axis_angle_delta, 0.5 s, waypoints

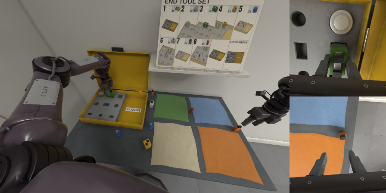R 589 -398 133, 0 0 -100, 38 -92 0, 50. L 561 511 73, 0 0 -100, 97 25 0, 35. Base. Head 22 45. Camera 133 31 608, 65 26 -71, 37 -93 0

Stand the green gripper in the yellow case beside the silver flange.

right position: 0.0 0.0 0.0
left position: 0.0 0.0 -1.8; gripper: 0.0
base: 0.0 0.0 0.0
